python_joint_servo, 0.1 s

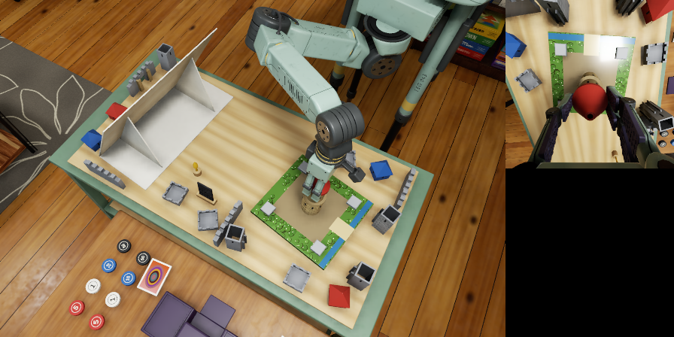R joints 46 112 -74 104 -65 99 -26, 669 89 166, 0 0 -100, 100 0 0, 54. Torso joints 598. Base. Camera 1086 207 985, -38 -29 -88, -61 79 0
arm.servo_j([0.796, 1.949, -1.288, 1.814, -1.134, 1.731, -0.462])
arm.gripper.move(0.054)
torso.move(0.598)
base.move(0.000, 0.000, 0.000)

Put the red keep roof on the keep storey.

arm.servo_j([0.798, 1.942, -1.297, 1.823, -1.142, 1.722, -0.459])
arm.gripper.move(0.044)
